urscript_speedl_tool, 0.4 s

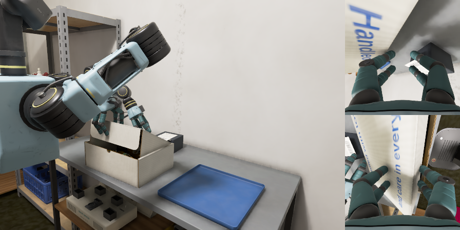R -239 242 869, 16 96 22, -55 27 -79, 61, tips 19 -37 131, 19 41 131, -19 42 131, -19 -36 131. L -123 311 1039, 51 83 -23, 8 22 97, 29, tips 19 23 131, 19 -22 131, -19 -23 131, -19 23 131. Base. Camera 426, 1 21 98, 100 -3 0

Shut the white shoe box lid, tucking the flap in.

speedl(in_tool([0.000, 0.003, 0.002, 0.01, 0.00, 0.00]), a=5) # right
rq_move(122) # right
set_thumb([0.000, -0.009, 0.000]) # right
set_index([0.000, 0.014, 0.001]) # right
set_middle([0.000, 0.012, 0.001]) # right
set_ring([0.000, -0.016, 0.001]) # right
speedl(in_tool([0.000, 0.000, 0.000, 0.00, 0.00, 0.00]), a=5) # left
rq_move(158) # left
set_thumb([0.000, 0.000, 0.000]) # left
set_index([0.000, -0.002, 0.001]) # left
set_middle([0.000, 0.000, 0.000]) # left
set_ring([0.000, 0.000, 0.000]) # left
set_base([0.000, 0.000, 0.000])
